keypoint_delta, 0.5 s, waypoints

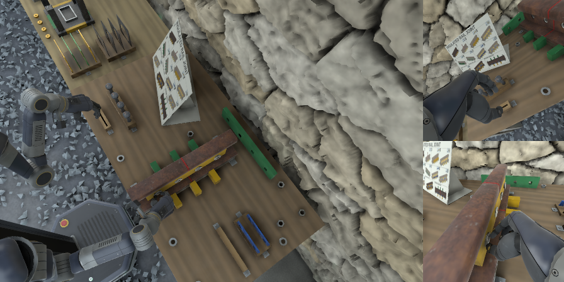R -140 1197 270, -31 79 53, 87 0 50, 4, tips 14 33 124, 15 61 125, 7 43 74, -10 40 66, -22 39 59. L -421 1063 552, 0 100 0, -83 0 -56, 32, tips 15 -23 124, 23 -70 125, 7 -71 125, -10 -40 66, -21 -39 59. Base. Camera 1286, 6 91 40, 100 -7 0

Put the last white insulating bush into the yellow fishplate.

R512494484496499498504499503t501500500i500500500m500500500r500500500l500500500 L500500500496500498503500503t499501500i500500500m501500500l499500500 B500500500
